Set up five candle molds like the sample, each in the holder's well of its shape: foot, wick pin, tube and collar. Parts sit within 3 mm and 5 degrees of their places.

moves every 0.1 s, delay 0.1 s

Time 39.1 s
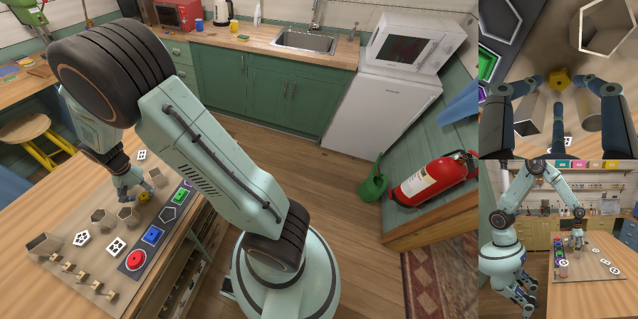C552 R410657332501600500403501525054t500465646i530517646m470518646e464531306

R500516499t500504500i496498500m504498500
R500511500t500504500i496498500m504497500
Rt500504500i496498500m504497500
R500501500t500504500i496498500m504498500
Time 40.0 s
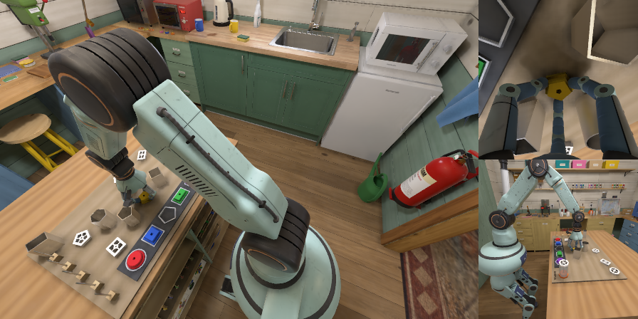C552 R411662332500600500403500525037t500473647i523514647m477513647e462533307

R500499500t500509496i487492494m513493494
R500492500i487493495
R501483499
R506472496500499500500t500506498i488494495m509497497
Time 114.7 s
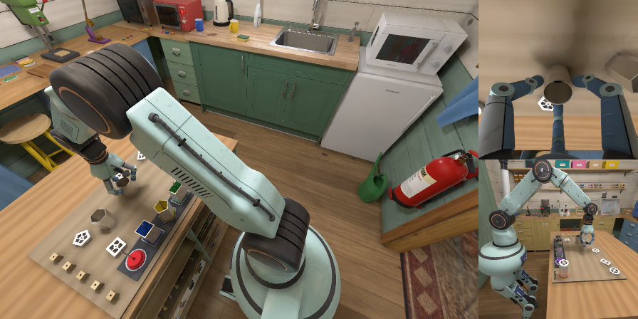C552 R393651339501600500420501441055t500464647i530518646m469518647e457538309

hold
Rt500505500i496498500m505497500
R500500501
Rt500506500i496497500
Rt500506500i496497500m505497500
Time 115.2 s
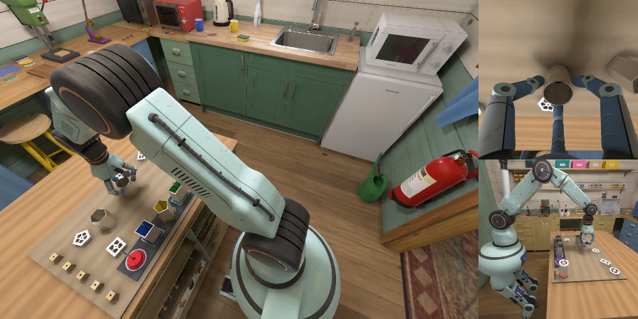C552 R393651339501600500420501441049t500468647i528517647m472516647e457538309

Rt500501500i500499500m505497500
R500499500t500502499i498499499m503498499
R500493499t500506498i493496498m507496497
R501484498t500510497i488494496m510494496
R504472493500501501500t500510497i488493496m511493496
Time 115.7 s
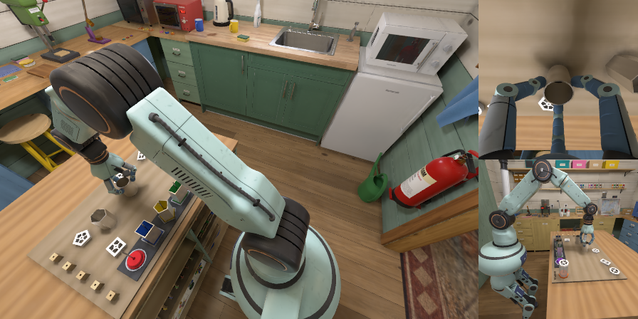C552 R393650339501600500419501441045t500470647i527516647m474515647e458538308

R507462486500502500500m511493496
R510460478500503500500
R513461471499503500500
R516464466499503500500
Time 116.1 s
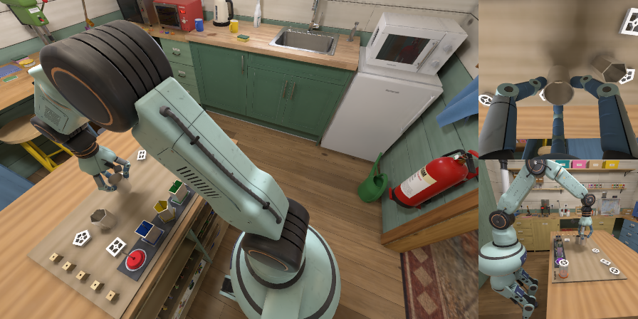C552 R397633331500600500418500443043t500471647i526515646m475515647e468526301

R517468464500503500500
R518471461500503499500
R519474458499503499500
R519478457499503499500
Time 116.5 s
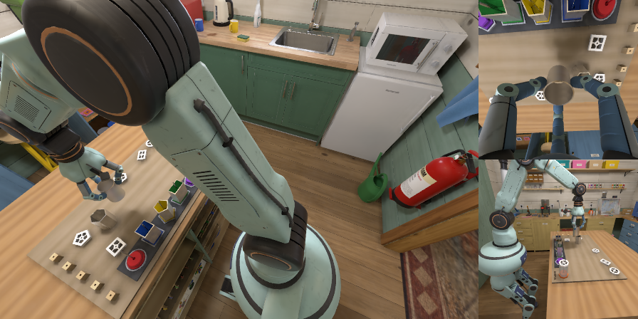C552 R403621317500600500415500447043t500471647i526515646m475515647e477519294

R520480456499503500500
R521484455500503500500
R521488455500503499500
R520495454499503499500
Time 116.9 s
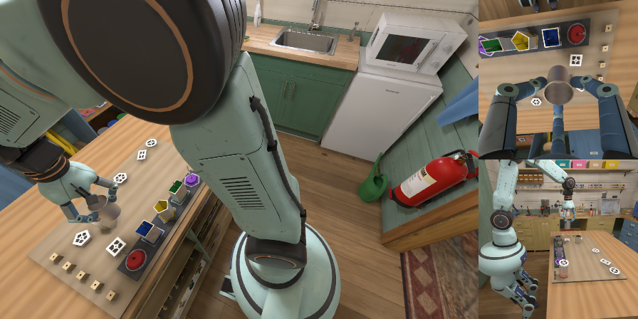C552 R412612298500600501413500451043t500471647i526515646m475515647e490512287

R519503457499503500500
R515513466499502500500
R511523476499502499500
R504534488
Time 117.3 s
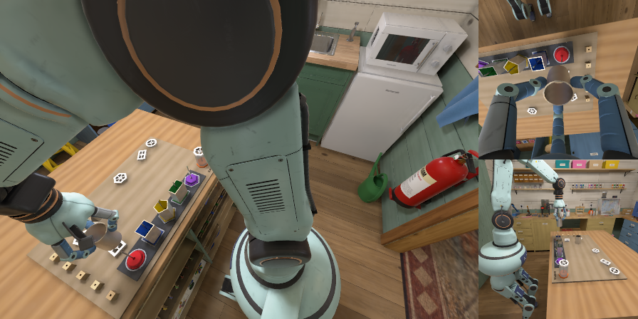C552 R421614280500600501411500455043t500471647i526515646m475515647e496510284

R500543497
R499547500
R500544500
R500533500
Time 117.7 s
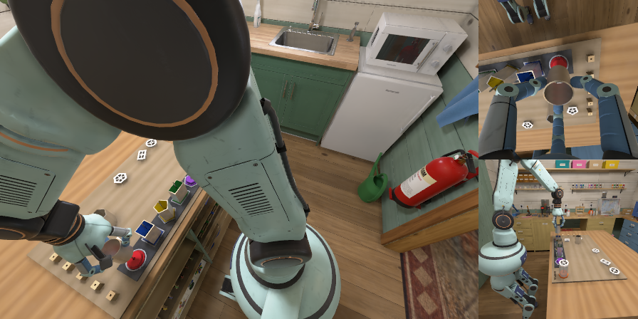C552 R421633277501600500411501455043t500471647i526515646m475515647e485514283

R500521501
R500510501
hold
hold
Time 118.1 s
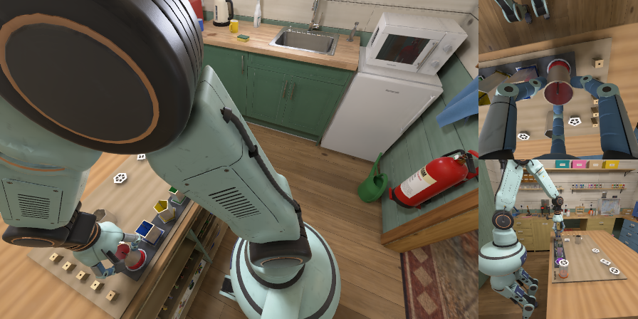C552 R421641278501600500411501455043t500471647i526515646m475515647e481516283

hold
R500501499
R500504499
R500505499
R499505500
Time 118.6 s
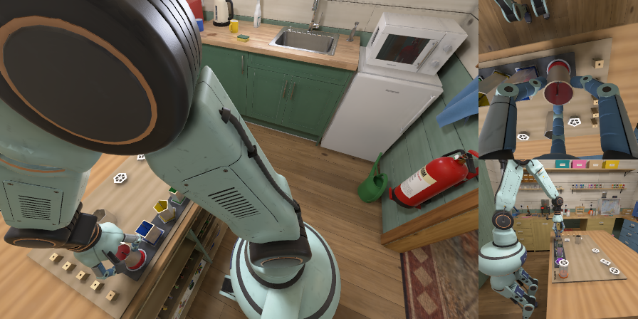C552 R421642277501600500411501455043t500471647i526515646m475515647e480516283

R499506500
R500506500
R500505500
R500505500
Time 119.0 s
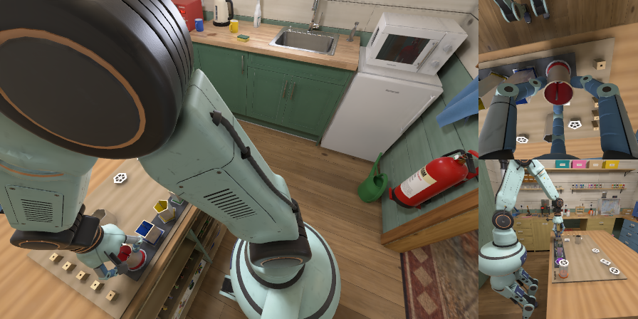C552 R421644277501600500411501455043t500471647i526515646m475515647e479517283

R500505500
R500505500
R500505500
hold
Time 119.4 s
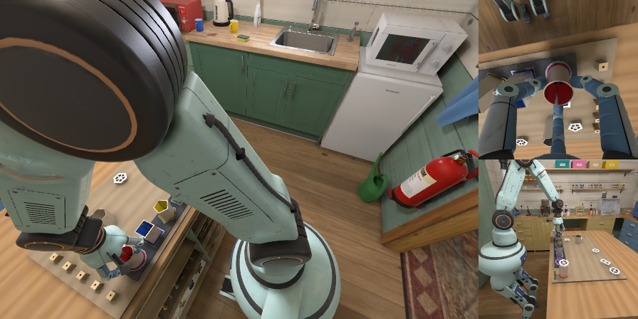C552 R421646277501600500411501455043t500471647i526515646m475515647e477518283

R500500500
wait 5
Ri490493496m510493496
R500500500t500504498i495497498m505497498
R500499499t500499500i500501500m499500500
Rt500498500i502501500m498501500
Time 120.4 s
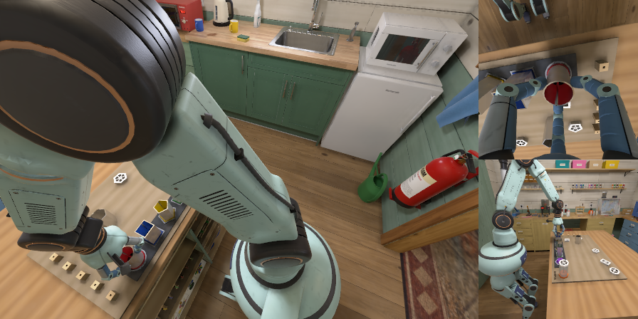C552 R421647277501600500411501455044t500471647i527515646m474515647e477518283

R500498500t500496500i504502500m497502500
R500491500t500491500i508504500m492505500
R499483501i506503500m493504500
R496477504500499500500t500495500i503502500m495503500
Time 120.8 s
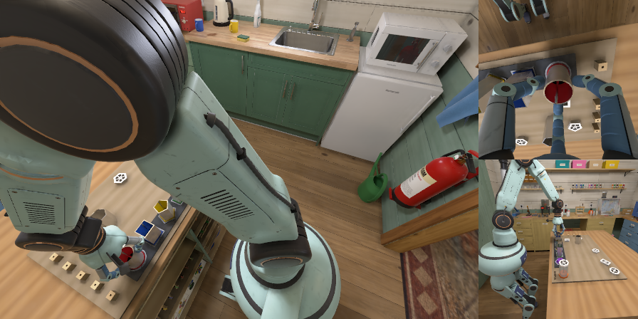C552 R421645277501600500411501455053t500465647i531518647m471517647e478517283

R490475509t500499500m499501500
R478477518500497500500
R468483527500496499500
R461490532501496499500
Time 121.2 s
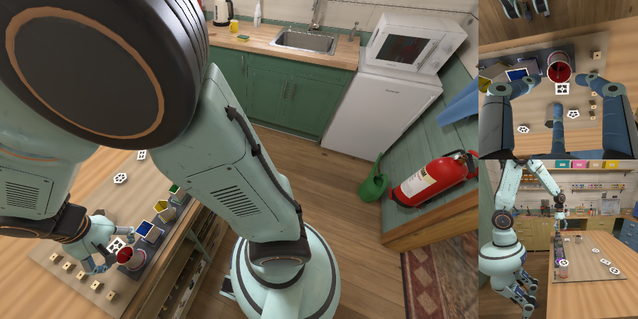C552 R416635281500600500412500453062t500461647i534520647m466520647e482516284

R458496534501495500500
R459502534500495501500
R460508533500496501500
R464516530501496501500
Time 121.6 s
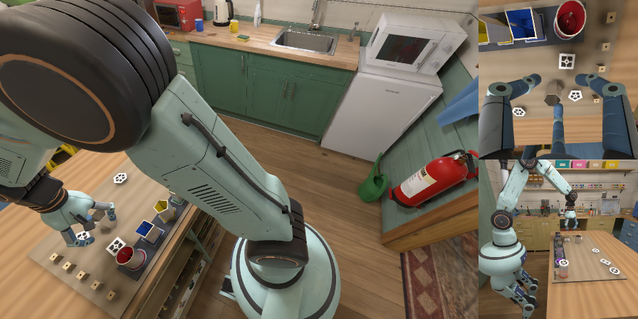C552 R397633297501600500415501447062t500461647i534520647m466520647e467525290

R469522526501496501500
R480521516501497501500
R491518508
R498510502
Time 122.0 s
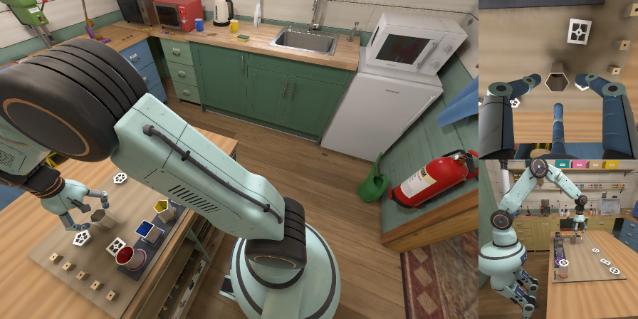C552 R386640306501600500418501443062t500461647i534520647m466520647e459532293

R500503500500500500500
R500500499
hold
R500502500t500505500i496497500m505497500
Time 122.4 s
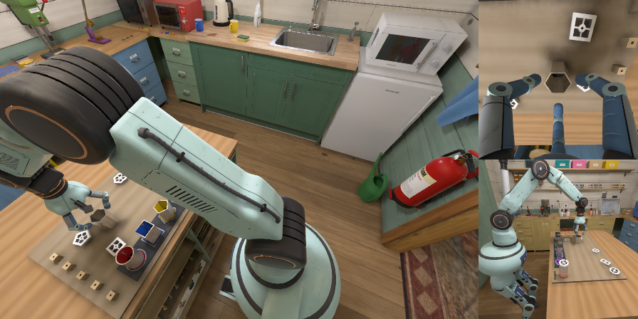C552 R385643307501600500418501442062t500461647i534520647m466520647e457534294

R500511500
R500519500t500505500i496497500m505497500
R500519500500500501500t500505500i496498500m505497500
R500513500t500505500i496498500m505497500
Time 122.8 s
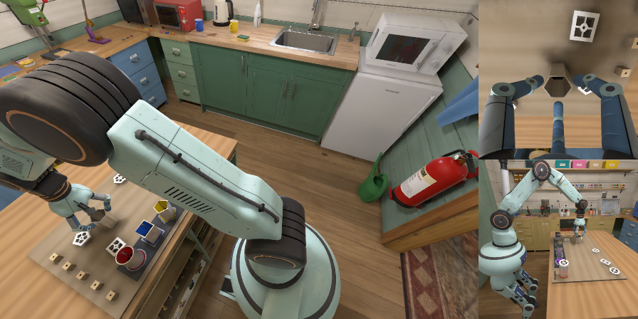C552 R385648307501600500418501442052t500466647i530517647m471517647e455536294

R500507500t500505500i496498500m505497500
Rt500505500i496498500m505497500
R500500500t500501500i496498500m501499500
Rt500503499i496498499m504497498
Rt500507497i492496497m509494496
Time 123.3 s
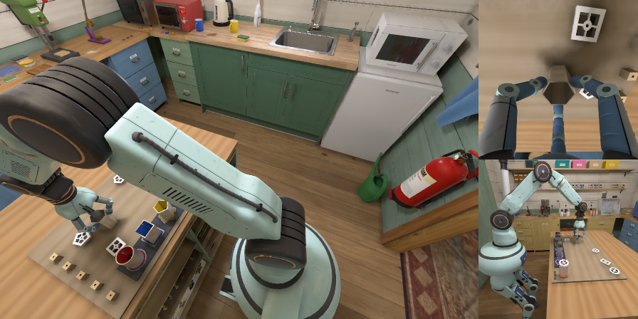C552 R385651307500600500418500442043t500470647i526515647m475515648e454537295

Rt500510496i489493495m513492494
hold
R500499500m512493495
R500492501
R502484502500499500500
R508473505500497500500
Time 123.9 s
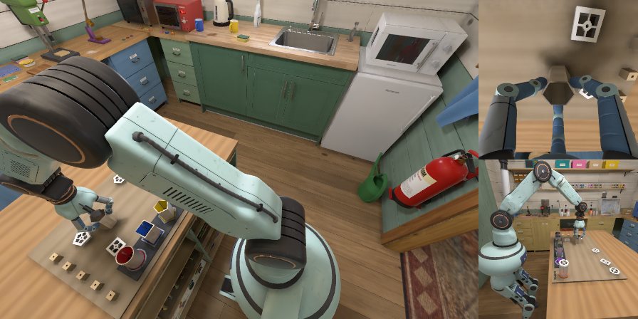C552 R385649307500600500418500442041t500471646i525514646m476514646e456535294

R515464508500494500500
R523461514500492500500
R529463518500492499500
R533468520500492499500
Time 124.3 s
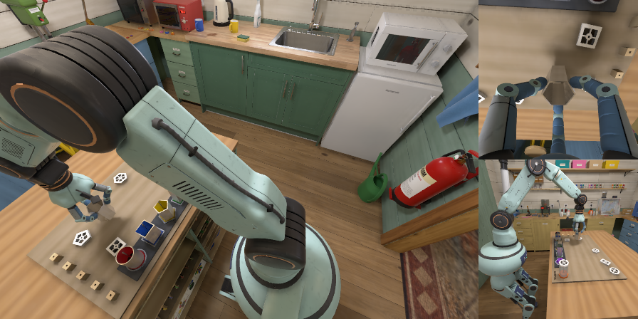C552 R393634312500600500424500435041t500471646i525514646m476514646e467525295

R536470523500491499500
R538473525500491499500
R539477525500492500500
R540480525500492500500
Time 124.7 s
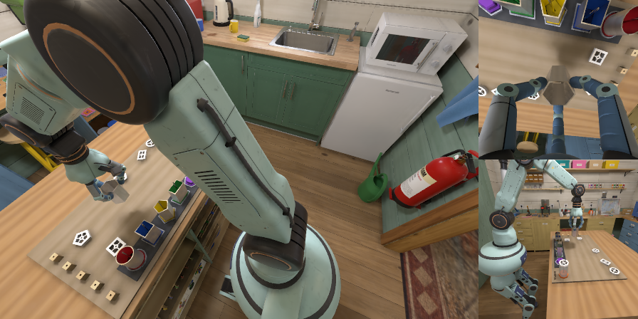C552 R406622321500600500432500426041t500471646i525514646m476514646e479518295

R541481526500491499500
R542483527500491499500
R542486526501492499500
R542489527501492499500
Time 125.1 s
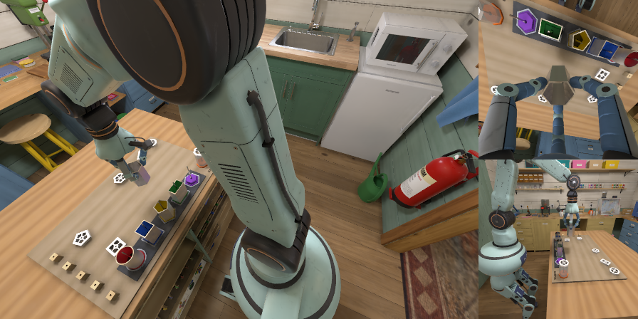C552 R424614332500600499442499418041t500471646i525514646m476514646e492513294

R543493527500491499500
R543499528500491499500
R540505526501492499500
R532514521501494499500
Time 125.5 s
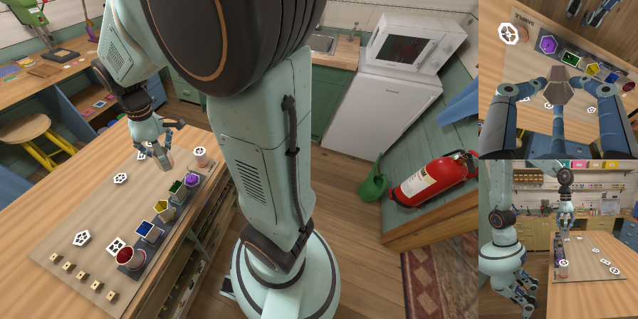C552 R443611343500600499453499412041t500471646i525514646m476514646e501510292

R521523514501496499500
R509534507
R503543503500499500500
R500546501
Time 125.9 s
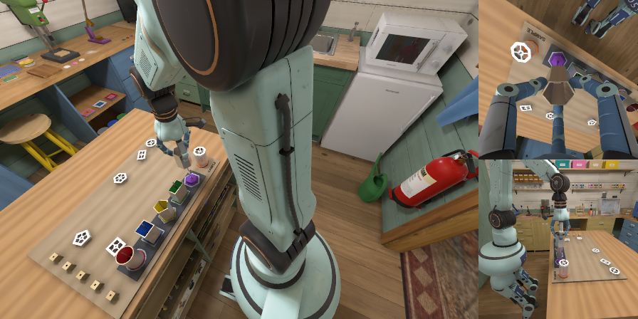C552 R453623350500600499459499409041t500471646i525514646m476514646e498511297

R500544500
R500532499
R500520499
R500510500
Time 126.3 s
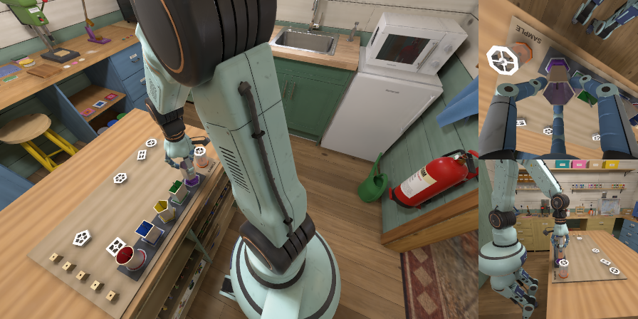C552 R453639350500600499460499408041t500471646i525514646m476514646e493514303

hold
hold
hold
R500501499
R500504499500500499500
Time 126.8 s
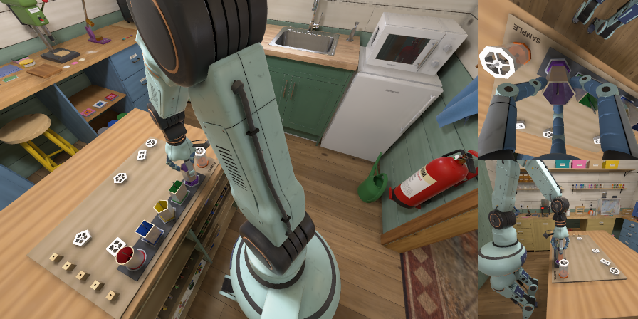C552 R453641350500600499460499408041t500471646i525514646m476514646e491515304

R500505500
R500505501
R501505500
R501506500
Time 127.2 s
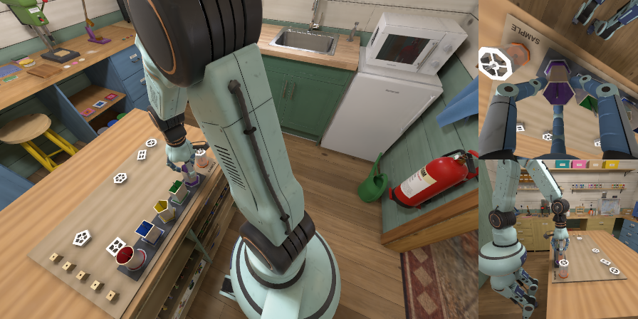C552 R453643350501600499460500408041t500471646i525514646m476514646e490516306

R500506500
R500505501
R500505501i489494496m511493496
R500505500
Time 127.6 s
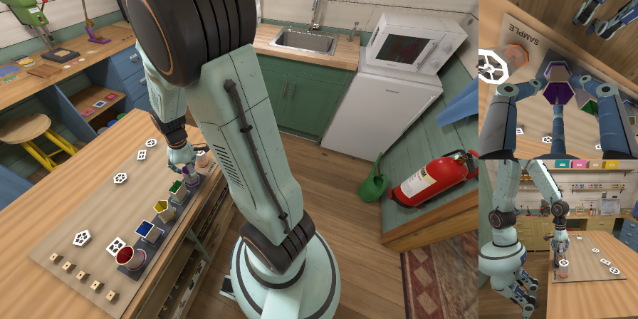C552 R453646350501600499460500408041t500471646i525514646m476514646e489517307

R500504500
hold
hold
R500500500t500507498i491495497m509494497
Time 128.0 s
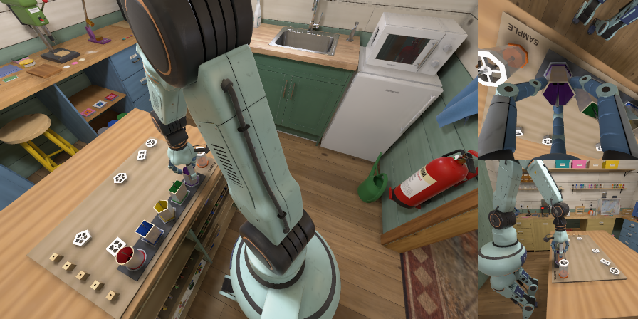C552 R453647350501600499460500408041t500472646i525514646m476514646e488517308

Rt500503499i496498499m504497499
Rt500499500i501500500m499500500
R500498500t500497500i502501500m498501500
R500491500t500496500i504502500m496502500
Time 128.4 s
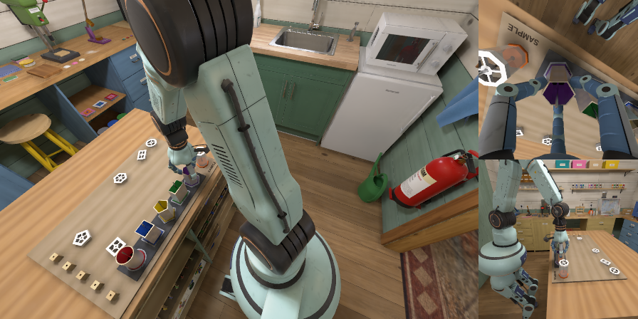C552 R453647350501600499460500408043t500471646i526515646m475514647e488517308

R499483500
R498473500501501500500i502501500m497502500
R495467502500502500500t500499500i501501500
R484469508500504500500t500499500
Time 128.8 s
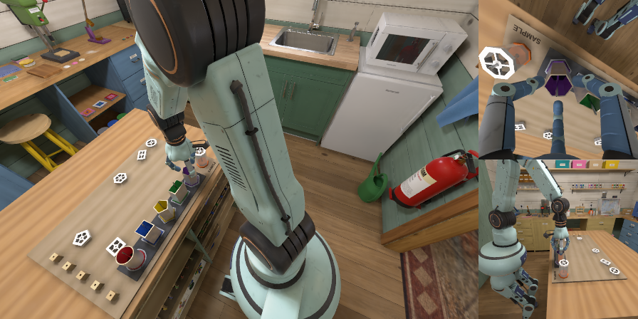C552 R453638350501600500459500409051t500467646i529517647m471517647e493514302

R471476515500506499500
R460486520500507499500
R455494523500508500500
R454501524500508501500
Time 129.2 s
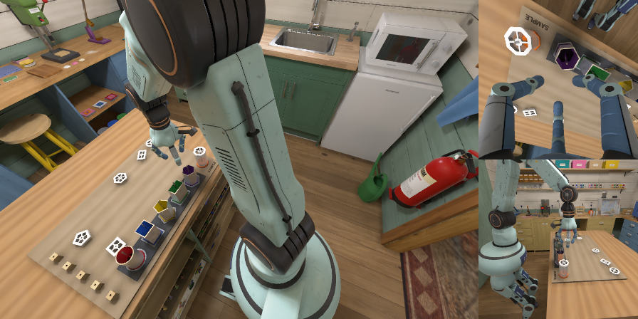C552 R441629356502600500452501412052t500466646i530517647m471517647e490516305

R452506525500508501500
R454510524500508501500
R454514524500509501500
R455518523501508501500
